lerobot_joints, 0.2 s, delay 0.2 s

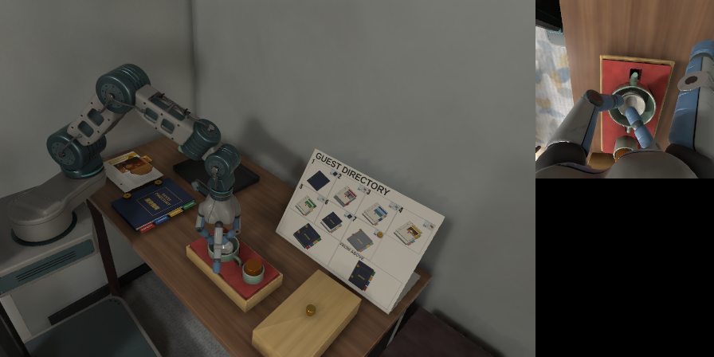R joints -27 85 35 91 4 57 -25, 416 -290 874, -6 2 -100, 80 -60 -6, 12, tips 0 -15 157, 123 0 139, 0 15 157, -124 0 139. Torso joints 568. Base. Camera -27 -922 1651, 57 58 -59, 75 -66 7
{"j1.pos": -27.1, "j2.pos": 85.3, "j3.pos": 34.9, "j4.pos": 91.0, "j5.pos": 4.2, "j6.pos": 56.6, "j7.pos": -24.7, "grip.pos": 7, "thumb_x.pos": 0.0, "thumb_y.pos": -15.2, "thumb_z.pos": 157.1, "index_x.pos": 123.3, "index_y.pos": 0.0, "index_z.pos": 138.8, "middle_x.pos": 0.0, "middle_y.pos": 15.5, "middle_z.pos": 157.1, "ring_x.pos": -123.5, "ring_y.pos": 0.0, "ring_z.pos": 138.6, "t1.pos": 567.8, "forward.pos": 0.0, "left.pos": 0.0, "turn_left.pos": 0.0}

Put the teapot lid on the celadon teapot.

{"j1.pos": -26.4, "j2.pos": 84.5, "j3.pos": 32.1, "j4.pos": 90.1, "j5.pos": 4.7, "j6.pos": 60.3, "j7.pos": -25.1, "grip.pos": 7, "thumb_x.pos": 0.0, "thumb_y.pos": -15.4, "thumb_z.pos": 157.2, "index_x.pos": 123.8, "index_y.pos": 0.0, "index_z.pos": 138.5, "middle_x.pos": 0.0, "middle_y.pos": 14.8, "middle_z.pos": 157.1, "ring_x.pos": -123.4, "ring_y.pos": 0.0, "ring_z.pos": 138.5, "t1.pos": 567.7, "forward.pos": 0.2, "left.pos": 0.0, "turn_left.pos": 0.0}
